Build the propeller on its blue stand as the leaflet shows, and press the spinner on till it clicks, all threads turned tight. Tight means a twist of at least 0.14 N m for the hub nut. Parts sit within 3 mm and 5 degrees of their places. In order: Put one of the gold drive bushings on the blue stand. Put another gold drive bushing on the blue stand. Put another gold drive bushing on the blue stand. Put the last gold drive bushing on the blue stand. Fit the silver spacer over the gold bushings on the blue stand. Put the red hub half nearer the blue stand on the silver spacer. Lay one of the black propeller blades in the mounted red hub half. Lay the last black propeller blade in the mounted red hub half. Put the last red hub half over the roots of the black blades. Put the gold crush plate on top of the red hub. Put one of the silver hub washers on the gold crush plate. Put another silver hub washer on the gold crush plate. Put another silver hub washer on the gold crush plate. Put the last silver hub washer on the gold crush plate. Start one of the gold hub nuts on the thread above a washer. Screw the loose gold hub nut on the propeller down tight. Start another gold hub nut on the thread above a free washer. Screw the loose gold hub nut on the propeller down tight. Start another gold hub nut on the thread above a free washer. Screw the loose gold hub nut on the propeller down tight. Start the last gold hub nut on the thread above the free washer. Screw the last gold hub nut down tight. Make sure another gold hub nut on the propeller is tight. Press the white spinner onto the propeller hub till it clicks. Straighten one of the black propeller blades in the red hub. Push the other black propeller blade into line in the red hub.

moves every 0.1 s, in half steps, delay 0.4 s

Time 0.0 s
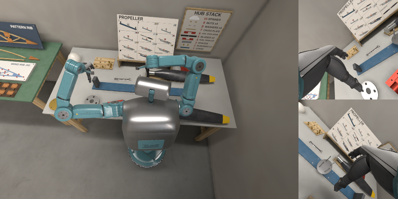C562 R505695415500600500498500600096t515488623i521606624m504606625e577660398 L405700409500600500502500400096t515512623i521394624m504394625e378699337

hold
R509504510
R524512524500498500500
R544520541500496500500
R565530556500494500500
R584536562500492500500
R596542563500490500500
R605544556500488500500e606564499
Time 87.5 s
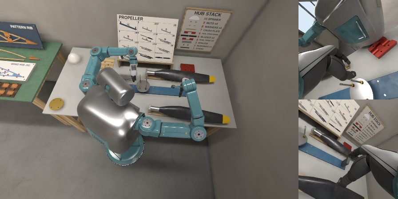C562 R566710386500600500533500594096t515488623i521606624m504606625e577705308 L476737428499600500485500599017t515476624i515430626m506457574e408703459

B506462535
B508453542
B509446549
B510441554
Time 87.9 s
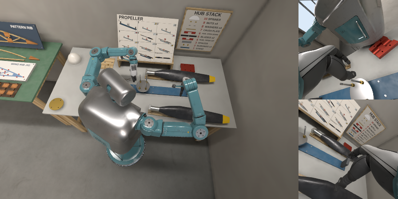C562 R568710388500600500530500595096t515488623i521606624m504606625e581705309 L477737427500600500482500598017t515476624i515430626m506457574e408703457

B511438557
B512437559
B512438558
B511441555
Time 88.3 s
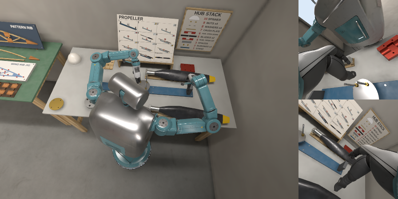C562 R578710395500600500519500598096t515488623i521606624m504606625e601705319 L483737423500600500471500596017t515476624i515430626m506457574e411703444

B509446551
B508452545
B507460537
B505470528
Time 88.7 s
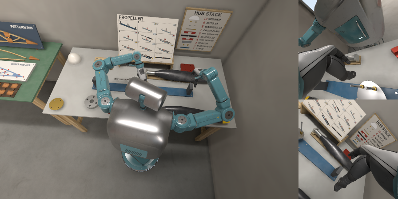C562 R593710409500600500499500600096t515488623i521606624m504606625e628705337 L495737418499600500452500588017t515476624i515430626m506457574e419703426

B503480519
B501491508
hold
L498500501
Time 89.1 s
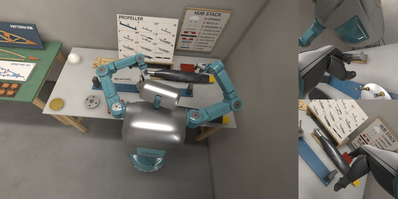C562 R601710420500600500486500599096t515488623i521606624m504606625e646705355 L502737416499600500441500581017t515476624i515430626m506457574e426703413

hold
hold
hold
hold
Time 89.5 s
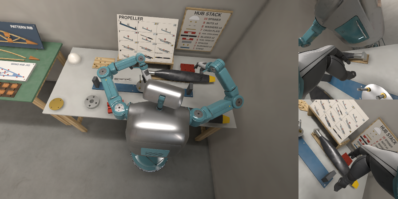C562 R602710422500600500484500599096t515488623i521606624m504606625e650705359 L503737416499600500439500579017t515476624i515430626m506457574e429703410

hold
Lt500502500i500497500m500500502
Lt500512502i500486502m499500515
Lt500525501i500474500m498483538
Lt501529499i505471498m497451546
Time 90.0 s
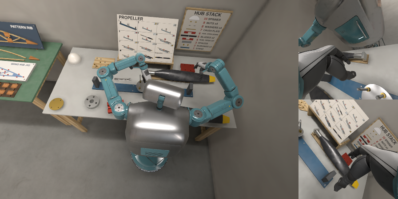C562 R602710422500600500484500599096t515488623i521606624m504606625e650705359 L503737416499600500439500579017t515476624i515430626m506457574e429703410

Lt500525497i503478497m499440533
Li505488498
Lm501478501
hold
hold
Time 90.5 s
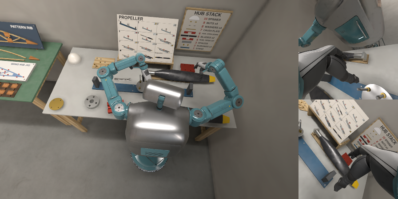C562 R602710422500600500484500599096t515488623i521606624m504606625e650705359 L503737416499600500439500579059t515498626i516406626m504441613e429703410

L481506508500496500500t500494502i500502501m500502500
L459514517500492500500t500488501i500507501m500508500
L434524524500486500500t500485501i500512501m500512500
L415530530500480500500t500489500i500513500m500512500
